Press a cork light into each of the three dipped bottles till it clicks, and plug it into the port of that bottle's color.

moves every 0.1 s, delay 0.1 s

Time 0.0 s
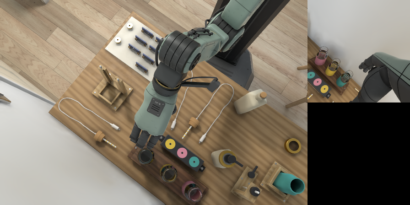C579 R502684271500600500454500411115t519487648i527625649m505626650r484626645e553688343

hold
Rm500498500
Ri497500500m500477498r500488501
Ri495500500m501448482r500451492
Ri493500499m502436455r502430465
Rm502454450r503441438
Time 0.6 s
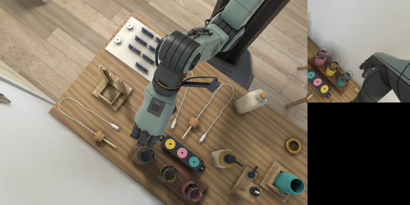C579 R502684271500600500454500411098t519487648i523624649m506585639r483591643e553688343

Rm502481465r504473445
hold
Rm500498492r500500491
Ri500501500m500499494
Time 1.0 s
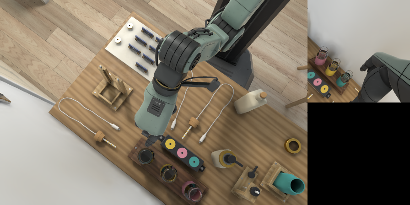C579 R502684271500600500454500411081t520487647i520621650m508553595r487548581e553688343

R500498500500498501500t500503501i500497500m500500496
R500495500499495502500t500507501i500494500
R501499502498492503500t500510501i500491500
R501510506498489504500t500511500i500490500
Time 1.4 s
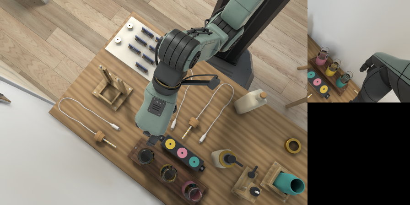C579 R502682271498600499459498409072t520492649i520616650m508552590r487548580e552688343

R502519508497486506500t500510500i500490500
R503525510497484506500t500510500i500495500
R502526510497483506500t500505500i500495500
R502526510497483507500t500505500
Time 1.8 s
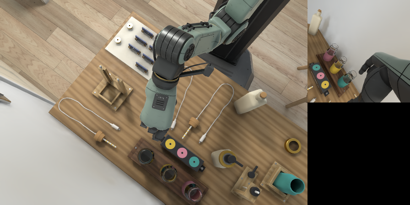C579 R503693275489599493484491402054t520506649i520605650m508553590r487548580e559693353

R502526510497484507500t500504500
R502525510497484507500t500501500
R502524510497483507500t500508500i500491500m500500498r500500498
R502523509497483506500t500501500i500499500m500500499r499500500
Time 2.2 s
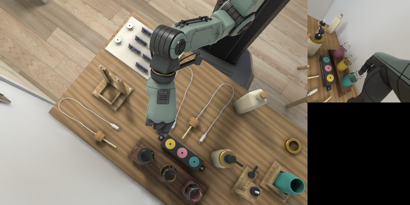C579 R503702279482597485508486401049t520509649i520602650m508553590r487548580e564695359

R502522509497484506500t500506500i500495500r499500500
R502522510497484507500t500498500i500504500m500500501r500500501
R502521510497484507500
R503520510498484507500
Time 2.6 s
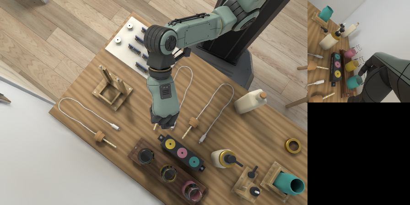C579 R504713283476594474537484408046t520512649i520600650m508553589r486548579e569696365

R502520509498483507500
R502519509498483507500
R502518510498484507500
R503517510498484507500
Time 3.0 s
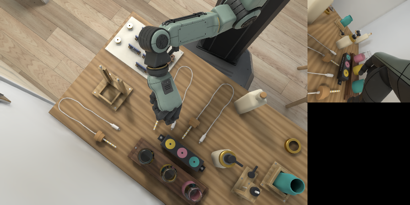C579 R505721287474590464560486422047t520511649i520601650m508553589r487548580e571697367

R503516510498483507500
R502514509498483507500
R502513508498484507500
R501512507498484507500
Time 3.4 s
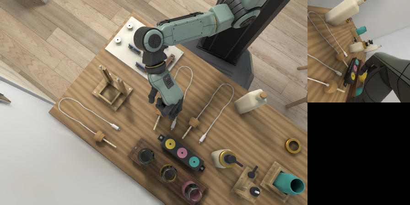C579 R506727290474586455578491438047t520511649i520601650m508553589r487548580e570696367

R500512505498484507500
R500515503499486506500
R499515502499489505500
R500513501500492503500
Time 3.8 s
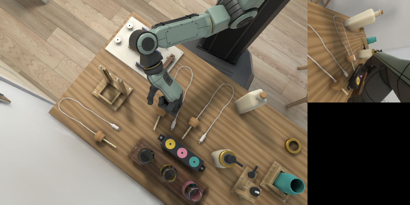C579 R506733292477582447590498457047t520511649i520601650m508553589r487548580e568696366

R500509501500495502500
R500504501500498501500
hold
hold
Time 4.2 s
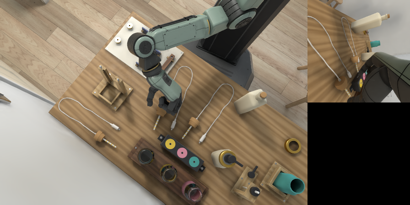C579 R506736292478581445593500463047t520511649i520601650m508553589r487548580e566696366

R500501500t500501500
R500507500t500504500i500497500
R501515501t500505500i500496500
R502520502t500505500i500495500
R502521501t500504500i500495500
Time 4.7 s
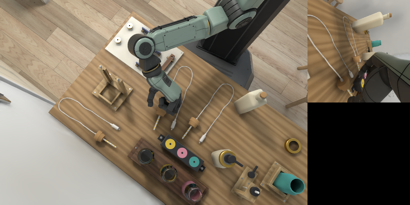C579 R506741292478581445593500463042t520514649i520598650m508553589r487548580e567696366

R501518501t500504500i500495500
R500515501t500504500i500495500
R500513500t500504500i500495500
R501511500t500504500i500495500
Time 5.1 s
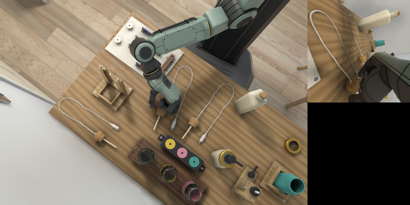C579 R507749293478581445593500463034t520519649i520592650m508553589r487548580e567696366

R500507500t500504500i500495500
Rt500504500i500495500
Rt500504500i500495500
Rt500504500i500495500
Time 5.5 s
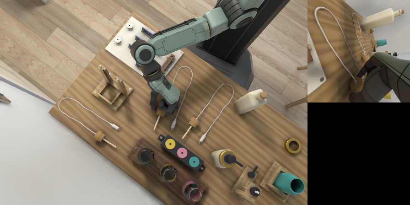C579 R507751292478581445593500463026t520524649i520586650m508553589r487548580e567696366

Rt500504500i500494500
Rt500505500i500494500
Rt500501500i500498500
Rt501515497i502484496m500500498r500500499
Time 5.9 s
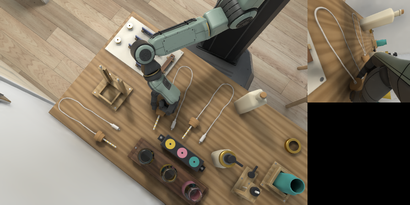C579 R507751293478581445593500463021t520527649i520582651m508553589r487548580e567696366

Rt502531491i505469489m500500496r500500496
Rt504542484i507459482
R500497500m500500496r500500496
R500486500500502498500t505543484i507458482m500500496r500500497
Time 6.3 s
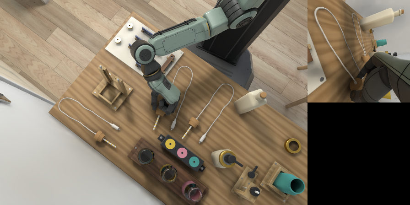C579 R507751293478581445593500463018t519530648i522580650m508553586r487548576e567696366

R500474500499503495500t505541484i506458481m500500496r500500497
R500469500499504495500t506541484m500500496r500501497
R499468500499504495500
R499468500499504494500t507542484m500500496r500501497
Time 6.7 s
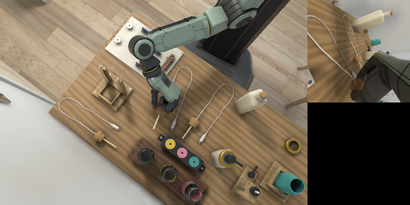C579 R507740293480582446591494458017t518530649i521580650m508553580r487549572e567696366

R499469500499504495500
R499469499498504495500m500501497r500501497
R499467499498504494500
R499462500499505493500
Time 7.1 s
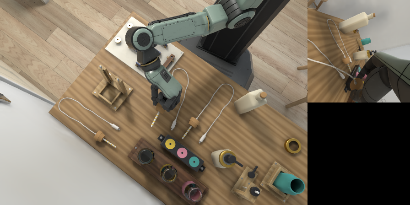C579 R507728293483582445588487454018t519529649i520580650m508553577r486550569e566696366

R499457500498506491500r500502499
R498452500498507489500
R498448500498508488500
R497447500498508488500
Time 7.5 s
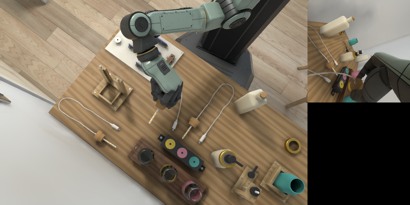C579 R506705293490583445579473445018t519529649i520580650m508554576r486552567e559695365

R497449500498508487500
R497451500498508486500
R496452500498508486500
R496452500499508486500
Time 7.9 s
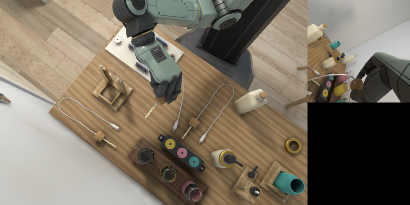C579 R506683293499582443564457437018t519529649i520580650m508554576r486552567e551692363

R495454501499508485500
R494458500499508484500
R494463499499508483500
R496471497499508483500
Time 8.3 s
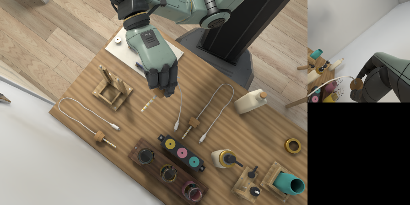C579 R504665293509581442547445431018t519529649i520580650m508554576r486552567e543689362

R498479495500507483500
R502481493500507483500
R507480491501507482500
R508477491502506482500
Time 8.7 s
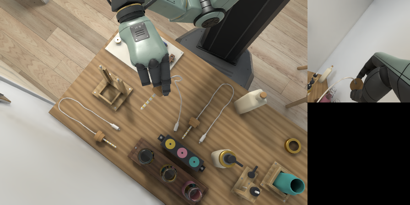C579 R504654291524577441523436427018t519529649i520580650m508554576r486552567e540688362

R507475493502506483500
R504475498502506483500
R501479502503505482500
R498493502505504482500
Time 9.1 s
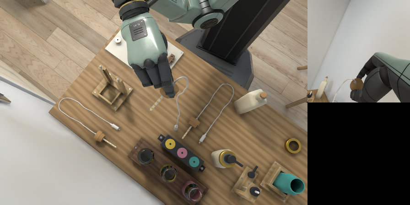C579 R508643289538571440498436423018t519529649i520580650m508554576r486552567e538686361

R496509501506504483500
R496527496506504483500
R496542491507504484500
R496549486509503485500
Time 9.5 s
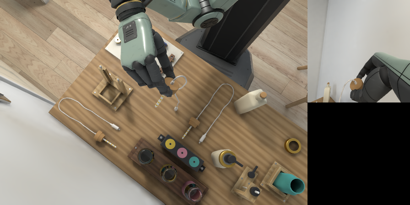C579 R507646289553563443477446419018t519529649i520580650m508554576r486552567e540688361

R495547482511502485500
R491531480513503486500
R489515478514503488500
R494512480515503490500
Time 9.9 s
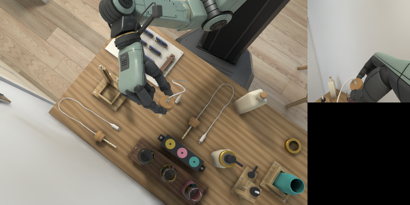C579 R504665280567557451462470413018t519529649i520580650m508554576r486552567e543688358

R500516481515503492500
R496521473513503494500
R488526463511502496500
R482527458508501498500
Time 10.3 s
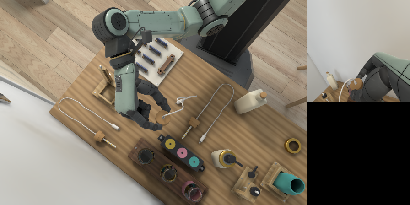C579 R502673270573557461456494410018t519529649i520580650m508554576r486552567e538685351

R478526458505501500500
R479526463
R483526470
R489523481
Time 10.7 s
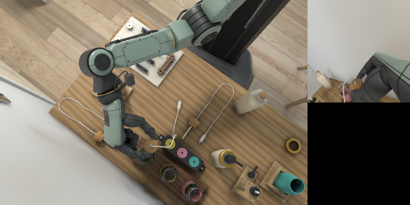C579 R493685252574558465457501410018t519529649i520580650m508554576r486552567e532679342

R494518490
R498510497
R499503500
hold
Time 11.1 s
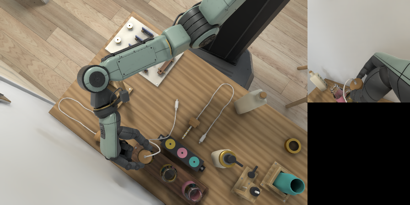C579 R491692248573558465456501410018t519529649i520580650m508554576r486552567e531678342

R500500500
hold
hold
hold
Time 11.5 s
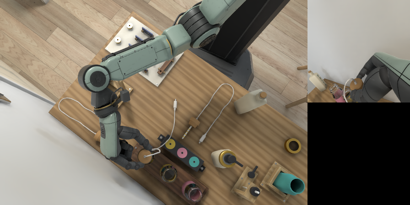C579 R491692248573558464456500410018t519529649i520580650m508554576r486552567e531678342

hold
hold
R500508500t507542483i508459482
R499517499
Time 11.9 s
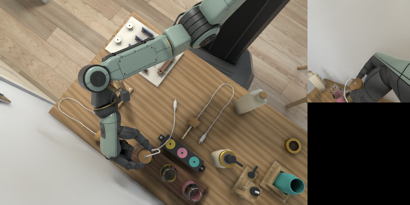C579 R490692248573558464456500410018t519529649i520580650m508554576r486552567e532679342

R499524499500501499500
R499527499
R500526500
R500521500501500500500
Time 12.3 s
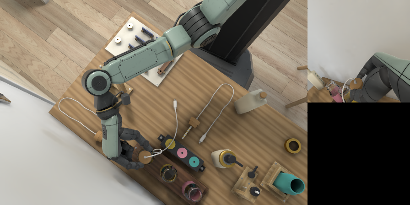C579 R490703248573558464455501411018t522530649i520580650m508554576r486552567e532679342

R500516500
R500512500
R500510500
R500510500
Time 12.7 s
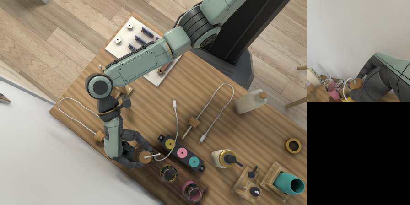C579 R490710248573558464455501411018t522530649i520580650m508554576r486552567e532679342

R500508500
R500506500499500501500t503542484
R500505500497500501500
R501508501497500501500
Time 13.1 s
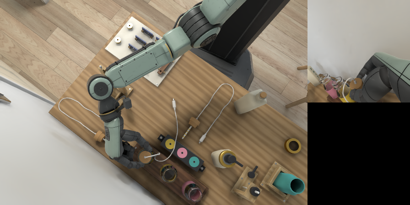C579 R490713248573558463455499411018t522530649i520580650m508554576r486552567e532679342

R501510500497500502500
R501512499497500502500
R501514499497500502500
R501516499498500502500
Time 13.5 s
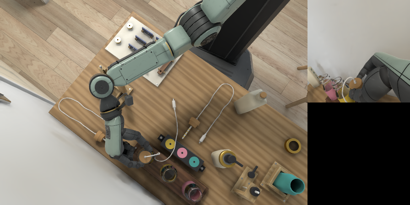C579 R490714248571557460456492411018t525529649i520580650m508554576r486552567e532679343

R501518499498501502500
R502519499499501501500
R502514499503500499500
R502508499507500497500
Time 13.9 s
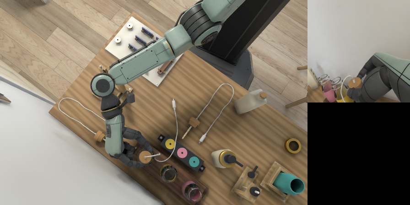C579 R490715248570557457456487411018t529529649i521579650m508554576r486552567e532679343

R503503499509500496500
R502498499509500497500
R502495500507500498500
R502493500504500498500t503542483
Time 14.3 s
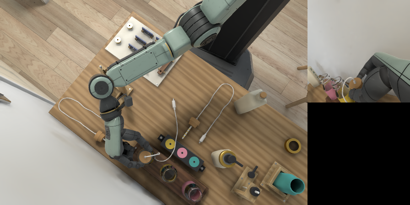C579 R490714248573558463455499410018t522529649i520580650m508554576r486552567e532679342

R501493500
hold
hold
Rt507542484
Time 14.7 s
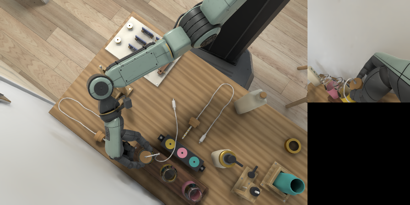C579 R490712248573558464455501411018t521529649i520580650m508554576r486552567e532679342

R500500500t505533489i506468488
R500503500t502512498i502489498
R500505500t499500500i499500500
R500504500t499499500i499500500
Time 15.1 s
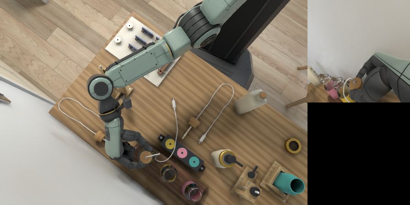C579 R490712248573558464455501410019t522529649i523580651m508554576r486552567e532679342

R499500501i499500499
R495494503t500500499i499500499
R491489504t500498499i498502499
R486483507t500495500i499506500m500499504r500498503
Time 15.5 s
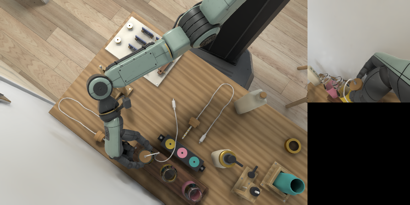C579 R489712248573558464455501410022t521527649i520582650m508554576r486552567e531679342

R482479509t499493500i499509500m500499508r500497507
R482478509t499492500i500510500m500498509r500497508
R485481507m500500507r500498507
R492489504m500500505r500499505
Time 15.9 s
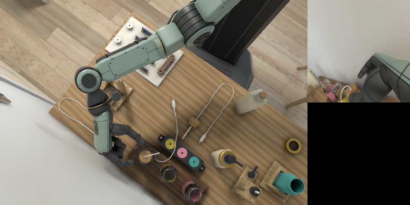C579 R482704252573558464455501411032t520520648i519591650m508552584r487549574e526675342

R498496501r500500504
Rt500500501m500500502
Rt500501500
Rt500501500
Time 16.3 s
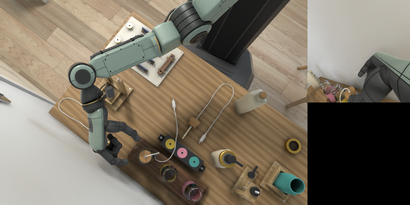C579 R480701253573558464455501410037t520517649i520594650m508552589r487548580e525674342

Rt500497501i500505501
Rt499487502i499515502
Rt500477500i500523500
Rt500475498i500523497m500500501
Rt501482497i501515497
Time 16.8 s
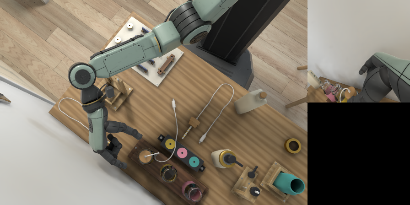C579 R480701253573558464455501410064t519500650i519614651m508552589r487548580e525674342

Rt500491498
hold
hold
R503495504498498502500t500506501i500498500
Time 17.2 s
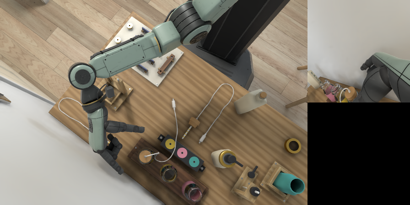C579 R480701253573558464455501410082t519487647i520625648m508552590r487548580e525674342

R509490509496496505500t500509501i500495501
R520489514494494508500t500511501i500493501
R531492517493491509500t500511500i500491501
R536498519492490511500t500511500i500490501
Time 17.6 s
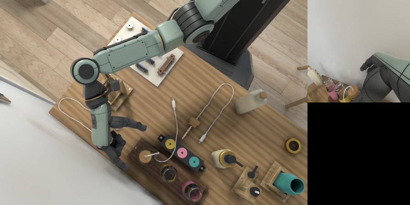C579 R486697257570562465462491408068t520498649i520619649m508552590r487548580e531680346

R536503520492489512500t500511500i500490500
R533507520492488512500t500509497i500489500
R529510519492488513500t500510491i499489496
R525513519492489513500t502511484i500489491
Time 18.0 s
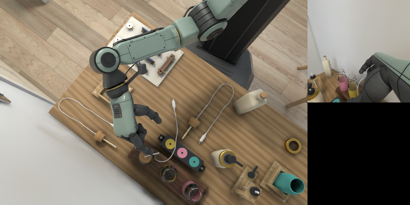C579 R501699266562571468481474405048t520511647i520604650m508552590r487548580e543688353

R521515518492489513500t501508486i501490486
R518517518493489513500t501505489i502491485
R515519517494489513500t501506495i502492490
R511520516494488513500t501508497i502491495
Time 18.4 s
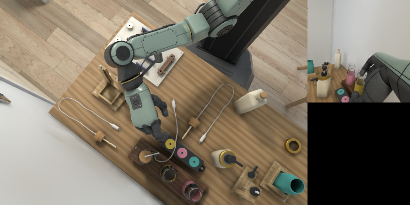C579 R509706273553579469500463407031t521522632i521591635m508552590r487548580e550691356

R509521516494488513500t501509499i502491499
R506521515495489513500t500507500i501495500
R505522514495489514500i500496500
R503522513495488514500t500500499
